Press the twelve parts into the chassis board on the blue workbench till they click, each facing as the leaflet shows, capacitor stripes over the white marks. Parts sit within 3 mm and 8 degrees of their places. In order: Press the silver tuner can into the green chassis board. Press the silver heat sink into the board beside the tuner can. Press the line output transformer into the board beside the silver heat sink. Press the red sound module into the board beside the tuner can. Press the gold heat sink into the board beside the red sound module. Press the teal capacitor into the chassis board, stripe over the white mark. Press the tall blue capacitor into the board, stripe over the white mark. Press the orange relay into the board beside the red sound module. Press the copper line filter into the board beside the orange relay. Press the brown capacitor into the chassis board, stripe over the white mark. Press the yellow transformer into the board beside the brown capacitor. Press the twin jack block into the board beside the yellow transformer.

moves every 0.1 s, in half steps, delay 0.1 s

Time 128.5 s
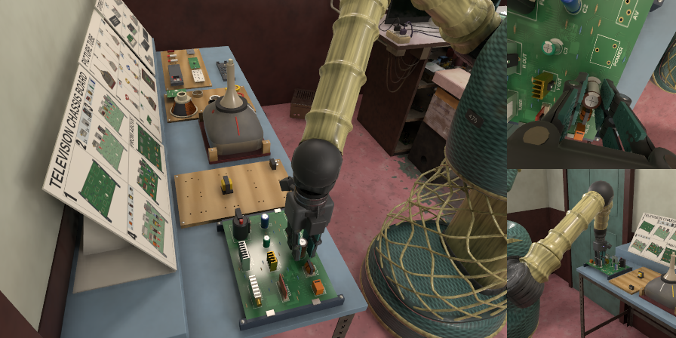C541 R526648366499600499597501525022e570523455

R500522500
R500518500e496510499
Re496510499
hold
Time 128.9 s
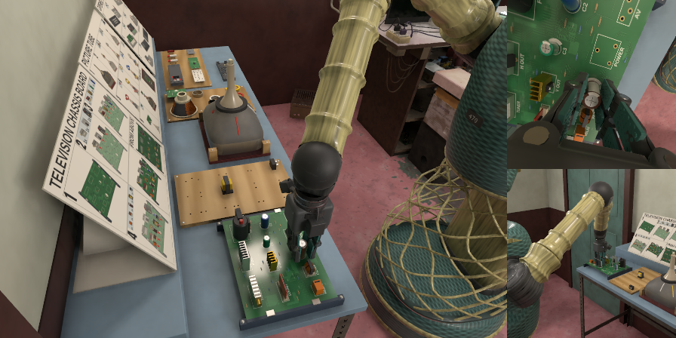C541 R526650366499600499597501525022e570524454

R500512500
R500504500
R500500500
R500496500
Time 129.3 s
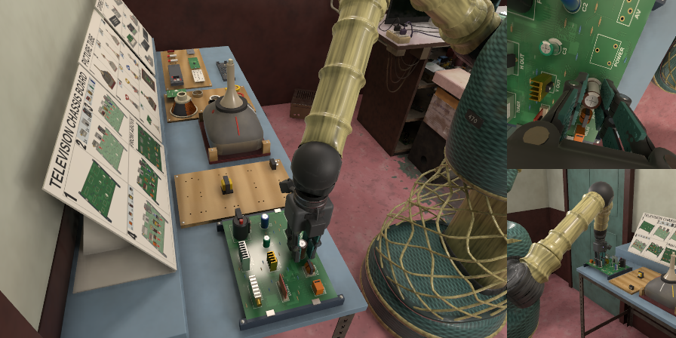C541 R526650366499600499597501525022e570524455

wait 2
R500500500
R500504500500500503512
hold
R500506500500500500500
hold
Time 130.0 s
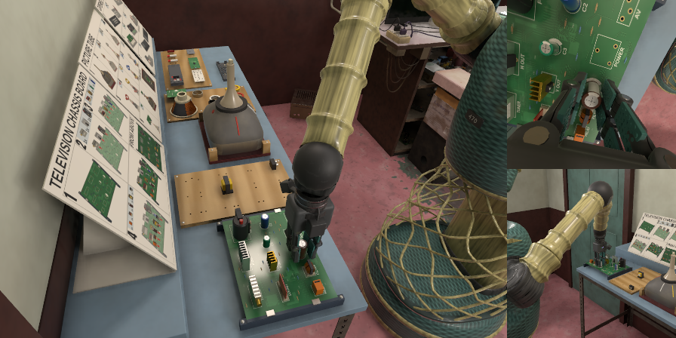C541 R526650366498600499597502524033e570523454

R502498501
R502486501e498494509
R500474500e501488511
R500454500e508478512
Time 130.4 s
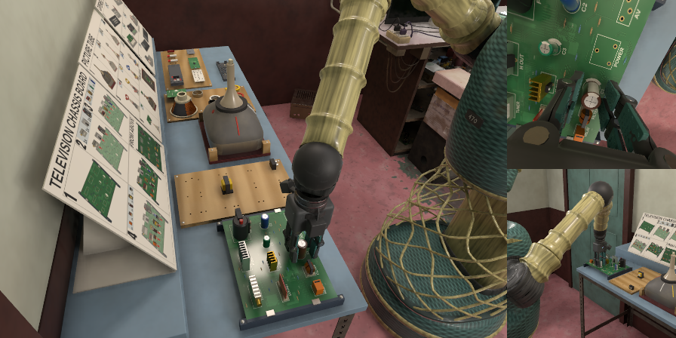C541 R526649366498600499597502524034e570523455

R499440502500500500510e511472518
R492442509e507474522
R482456524
R463472547
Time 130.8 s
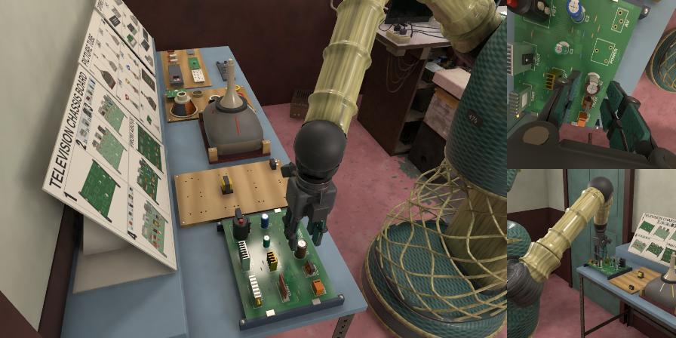C541 R525638367498600499597502524044e572518459

R443478570e482494558
R432486586e474500570
R428494594e473506572
R425500594e473510569
